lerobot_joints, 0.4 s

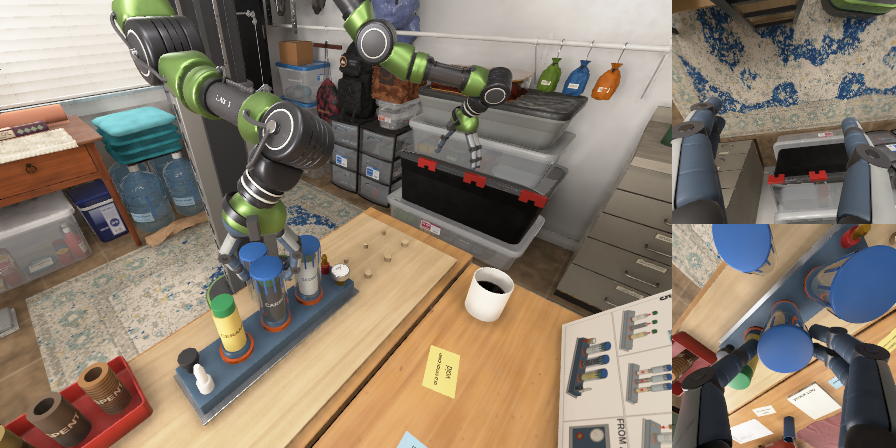R joints -13 38 46 -33 -108 -57, 638 -145 1018, 0 0 -100, 39 92 0, 53, tips 0 -35 145, 12 35 146, -12 35 146. L joints 41 33 47 -27 -110 -43, 442 593 970, 0 0 -100, -100 0 0, 126, tips 0 75 145, 12 -74 147, -12 -74 147. Torso joints 838. Base. Camera 1014 -248 1383, -68 44 -59, 55 84 -1
{"right_j1.pos": -13.4, "right_j2.pos": 38.3, "right_j3.pos": 45.8, "right_j4.pos": -32.8, "right_j5.pos": -107.6, "right_j6.pos": -56.9, "right_grip.pos": 42, "right_thumb_x.pos": 0.0, "right_thumb_y.pos": -35.0, "right_thumb_z.pos": 144.8, "right_index_x.pos": 11.5, "right_index_y.pos": 35.4, "right_index_z.pos": 146.3, "right_middle_x.pos": -11.5, "right_middle_y.pos": 35.1, "right_middle_z.pos": 146.4, "left_j1.pos": 40.9, "left_j2.pos": 33.3, "left_j3.pos": 46.6, "left_j4.pos": -26.5, "left_j5.pos": -110.1, "left_j6.pos": -43.3, "left_grip.pos": 100, "left_thumb_x.pos": 0.0, "left_thumb_y.pos": 75.2, "left_thumb_z.pos": 145.4, "left_index_x.pos": 11.5, "left_index_y.pos": -74.1, "left_index_z.pos": 146.5, "left_middle_x.pos": -11.5, "left_middle_y.pos": -74.1, "left_middle_z.pos": 146.5, "t1.pos": 837.5, "forward.pos": 0.0, "left.pos": 0.0, "turn_left.pos": 0.0}

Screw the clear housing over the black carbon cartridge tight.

{"right_j1.pos": -13.4, "right_j2.pos": 38.5, "right_j3.pos": 45.6, "right_j4.pos": -32.8, "right_j5.pos": -107.4, "right_j6.pos": -57.0, "right_grip.pos": 49, "right_thumb_x.pos": 0.0, "right_thumb_y.pos": -39.8, "right_thumb_z.pos": 144.8, "right_index_x.pos": 11.5, "right_index_y.pos": 38.6, "right_index_z.pos": 146.3, "right_middle_x.pos": -11.5, "right_middle_y.pos": 38.4, "right_middle_z.pos": 146.5, "left_j1.pos": 40.8, "left_j2.pos": 33.3, "left_j3.pos": 46.5, "left_j4.pos": -26.5, "left_j5.pos": -110.0, "left_j6.pos": -43.2, "left_grip.pos": 100, "left_thumb_x.pos": 0.0, "left_thumb_y.pos": 75.2, "left_thumb_z.pos": 145.4, "left_index_x.pos": 11.5, "left_index_y.pos": -74.1, "left_index_z.pos": 146.5, "left_middle_x.pos": -11.5, "left_middle_y.pos": -74.1, "left_middle_z.pos": 146.5, "t1.pos": 837.5, "forward.pos": 0.0, "left.pos": 0.0, "turn_left.pos": 0.0}
